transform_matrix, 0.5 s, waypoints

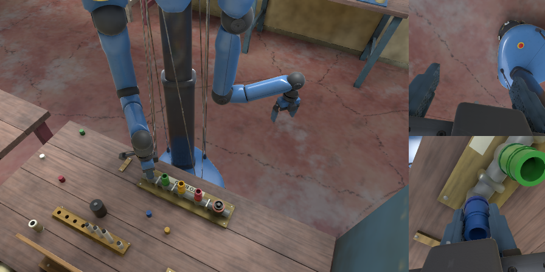R 354 -138 91, 1 0 -100, 97 24 0, 32. L 105 500 142, 0 0 -100, 26 -97 0, 94. Base. Camera 981 23 1135, -61 7 -79, 7 100 3
right matrix: -0.243 0.970 0.005 0.354 0.970 0.243 -0.002 -0.138 -0.004 0.005 -1.000 0.091; gripper: 0.032
left matrix: 0.965 0.261 0.003 0.105 0.261 -0.965 0.003 0.500 0.003 -0.002 -1.000 0.142; gripper: 0.094
base: 0.000 0.000 0.000

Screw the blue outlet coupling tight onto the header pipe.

right matrix: 0.716 0.699 0.001 0.354 0.699 -0.716 -0.006 -0.137 -0.004 0.005 -1.000 0.091; gripper: 0.000
